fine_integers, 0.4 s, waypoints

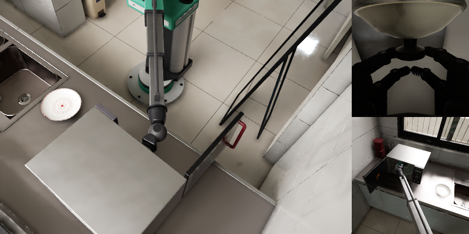R 1046 642 192, 99 11 -4, -11 99 0, 43, tips 18 -29 146, 18 30 146, -18 7 141, -18 -8 141. Camera 1236 926 1210, -45 -25 -85, -59 81 7
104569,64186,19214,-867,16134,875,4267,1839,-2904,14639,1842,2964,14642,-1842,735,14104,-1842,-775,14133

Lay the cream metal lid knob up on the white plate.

91009,60750,19264,-943,16129,940,2812,1826,-1341,14226,1842,671,14013,-1842,698,14077,-1842,-722,14122
